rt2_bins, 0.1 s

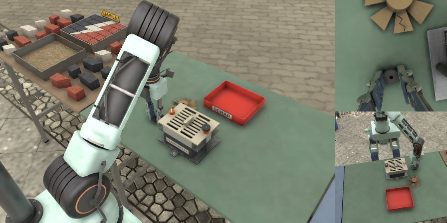R 466 216 23, 0 0 -100, 7 -100 0, 26. Base. Camera -88 -404 812, 52 52 -68, 67 -74 -6

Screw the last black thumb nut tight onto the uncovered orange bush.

0 128 126 139 128 128 132 223 128 128 128
